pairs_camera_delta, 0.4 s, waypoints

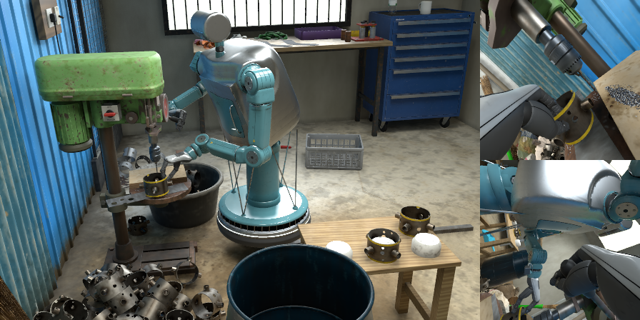R -292 -153 2200, -1 80 -60, 58 -49 -66, 0, tips 13 49 121, 21 45 124, 3 50 126. L -322 79 2013, -36 92 14, 79 23 56, 0, tips 14 -40 124, 21 -54 125, 4 -56 125. Base. Camera 897, -4 -92 -38

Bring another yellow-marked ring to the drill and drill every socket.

R: position x=+0 y=-4 z=+2 rotation rx=-0.4 ry=-0.4 rz=-0.4 thumb thumb_x=+5 thumb_y=+11 thumb_z=-5 index index_x=-2 index_y=-11 index_z=-5 middle middle_x=+1 middle_y=-9 middle_z=-5 | L: position x=+0 y=-1 z=-1 rotation rx=-0.4 ry=+0.2 rz=+0.7 thumb thumb_x=+3 thumb_y=-17 thumb_z=-7 index index_x=-1 index_y=+11 index_z=-4 middle middle_x=+0 middle_y=+8 middle_z=-4 | base forward=+0 left=+1 turn_left=+0.0
